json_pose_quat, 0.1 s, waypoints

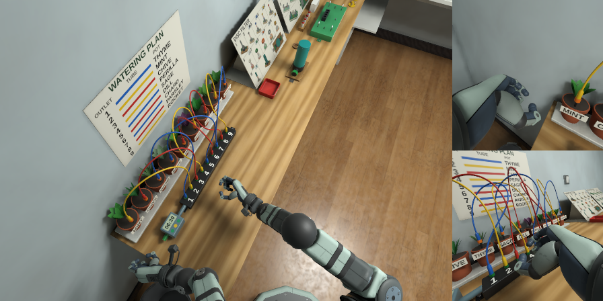R 646 -156 116, 72 61 -33, 69 -67 26, 11, tips 15 23 90, 14 56 92, 6 37 62, -9 34 55. L 637 199 176, 76 -17 -62, -30 -95 -11, 11, tips 14 -23 90, 14 -56 92, 5 -37 62, -8 -34 55. Base. Camera 339 104 1151, 34 -34 -88, -71 -70 -1
{"right": {"position": [0.646, -0.156, 0.116], "rotation": [0.122, -0.717, -0.385, -0.568], "gripper": 0.011, "thumb": [0.015, 0.023, 0.090], "index": [0.014, 0.056, 0.092], "middle": [0.006, 0.037, 0.062], "ring": [-0.009, 0.034, 0.055]}, "left": {"position": [0.637, 0.199, 0.176], "rotation": [0.016, 0.886, -0.161, 0.435], "gripper": 0.011, "thumb": [0.014, -0.023, 0.090], "index": [0.014, -0.056, 0.092], "middle": [0.005, -0.037, 0.062], "ring": [-0.008, -0.034, 0.055]}, "base": [0.000, 0.000, 0.000]}

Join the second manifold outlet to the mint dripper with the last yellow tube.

{"done": true}
